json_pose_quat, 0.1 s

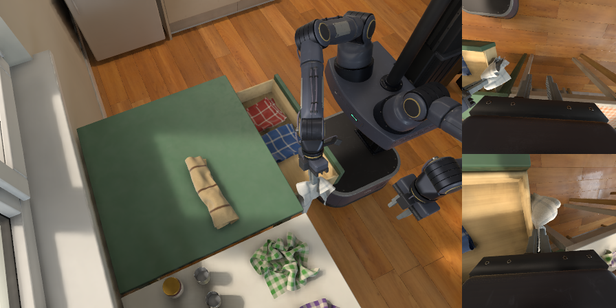R 492 248 803, 0 38 -93, 0 93 38, 3. L 373 471 932, 11 -1 -99, 0 100 -1, 30. Base. Camera 920 570 1867, -17 -45 -88, -91 41 -3
{"right": {"position": [0.492, 0.248, 0.803], "rotation": [0.001, 0.002, 0.981, 0.192], "gripper": 0.003}, "left": {"position": [0.373, 0.471, 0.932], "rotation": [0.054, 0.002, 0.999, -0.004], "gripper": 0.030}, "base": [0.000, 0.000, 0.000]}

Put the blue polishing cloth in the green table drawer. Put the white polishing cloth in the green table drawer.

{"right": {"position": [0.493, 0.231, 0.795], "rotation": [0.000, 0.002, 0.981, 0.192], "gripper": 0.000}}
